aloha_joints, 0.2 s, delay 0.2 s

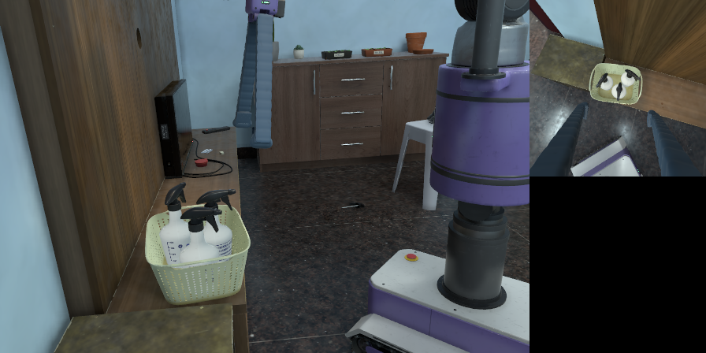R joints -56 31 118 -1 22 3, 392 541 329, 9 12 -99, 81 -59 0, 190. Torso joints 85. Camera -296 1274 565, 63 -71 -33, -76 -65 -5
[-0.986, 0.543, 2.063, -0.019, 0.391, 0.058, 1.00, 0.085]

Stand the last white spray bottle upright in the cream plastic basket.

done
